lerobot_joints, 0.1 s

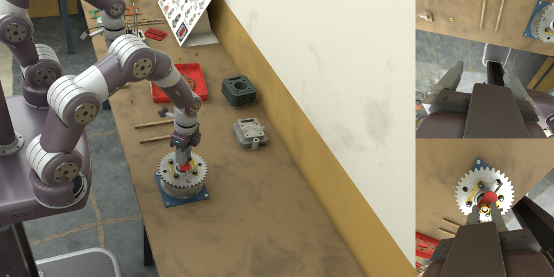R joints -20 25 31 91 0 33 66, 431 -52 141, 0 0 -100, -72 -69 0, 28. L joints 8 -19 22 126 0 50 -8, 285 221 311, 1 1 -100, -1 -100 -1, 94. Torso joints 798. Base. Camera 88 -1007 1199, 29 66 -69, 94 -32 9
{"right_j1.pos": -20.1, "right_j2.pos": 25.1, "right_j3.pos": 31.2, "right_j4.pos": 90.9, "right_j5.pos": 0.1, "right_j6.pos": 32.6, "right_j7.pos": 66.4, "right_grip.pos": 30, "left_j1.pos": 7.7, "left_j2.pos": -18.7, "left_j3.pos": 21.7, "left_j4.pos": 126.0, "left_j5.pos": -0.4, "left_j6.pos": 50.4, "left_j7.pos": -7.9, "left_grip.pos": 100, "t1.pos": 798.1, "forward.pos": 0.0, "left.pos": 0.0, "turn_left.pos": 0.0}

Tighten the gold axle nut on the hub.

{"right_j1.pos": -20.1, "right_j2.pos": 25.2, "right_j3.pos": 31.1, "right_j4.pos": 90.8, "right_j5.pos": 0.1, "right_j6.pos": 32.8, "right_j7.pos": 37.8, "right_grip.pos": 30, "left_j1.pos": 7.7, "left_j2.pos": -18.7, "left_j3.pos": 21.7, "left_j4.pos": 126.1, "left_j5.pos": -0.4, "left_j6.pos": 50.4, "left_j7.pos": -7.9, "left_grip.pos": 100, "t1.pos": 798.1, "forward.pos": 0.0, "left.pos": 0.2, "turn_left.pos": 0.0}
